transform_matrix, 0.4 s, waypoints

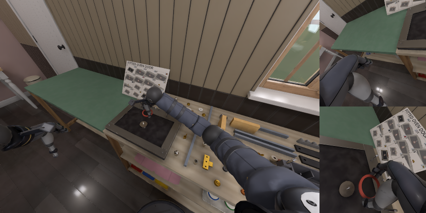R 614 -22 123, -1 0 -100, 98 22 -1, 60, tips 16 9 124, 24 84 126, 6 83 125, -10 42 56, -22 42 51. L 440 361 185, 0 0 -100, -99 -15 0, 96, tips 15 12 123, 21 -106 124, 4 -106 125, -13 -107 122, -28 -104 102. Base. Head -10 42. Camera 132 -14 599, 73 -13 -67, -18 -98 0
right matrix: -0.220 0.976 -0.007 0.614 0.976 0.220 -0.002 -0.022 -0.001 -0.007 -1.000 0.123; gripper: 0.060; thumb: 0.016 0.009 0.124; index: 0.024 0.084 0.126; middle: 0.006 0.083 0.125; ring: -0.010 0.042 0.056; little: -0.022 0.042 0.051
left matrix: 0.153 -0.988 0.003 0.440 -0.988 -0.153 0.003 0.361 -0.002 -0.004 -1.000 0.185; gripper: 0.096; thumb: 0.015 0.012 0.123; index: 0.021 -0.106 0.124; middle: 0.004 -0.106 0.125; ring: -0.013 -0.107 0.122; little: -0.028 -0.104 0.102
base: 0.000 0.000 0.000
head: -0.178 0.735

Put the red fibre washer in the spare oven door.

right matrix: -0.221 0.975 -0.008 0.596 0.975 0.221 0.000 0.011 0.001 -0.008 -1.000 0.062; gripper: 0.045; thumb: 0.016 0.024 0.123; index: 0.023 0.076 0.125; middle: 0.006 0.074 0.124; little: -0.021 0.041 0.051
